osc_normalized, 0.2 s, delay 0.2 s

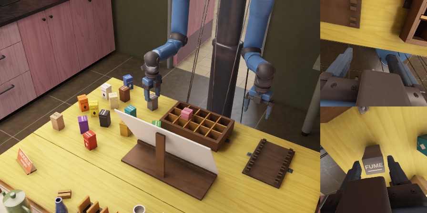R 403 -183 79, 0 0 -100, 97 -25 0, 62. L 300 341 127, 0 0 -100, 0 -100 0, 94. Base. Camera 1581 624 1074, -67 -43 -60, -54 84 0

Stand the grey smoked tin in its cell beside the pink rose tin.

[0.001, 0.000, 0.001, 0.000, 0.000, 0.000, 0.53, 0.000, 0.000, 0.000, 0.000, 0.000, 0.000, -1.00, 0.000, 0.000, 0.000]
